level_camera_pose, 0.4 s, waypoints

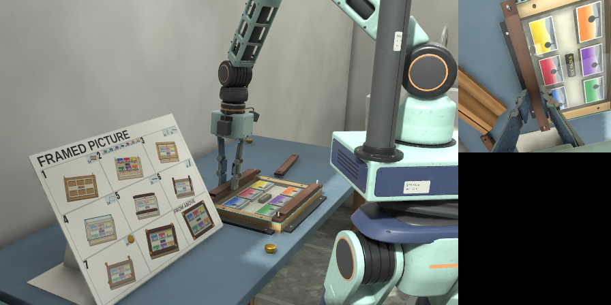R 8 458 1258, -4 100 -7, 87 0 -49, 23. Base. Camera 516, 1 29 96, 100 -2 0
R502614564496600493587500451023 B500500500

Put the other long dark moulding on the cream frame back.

R502617564496600493587500451013 B499500500
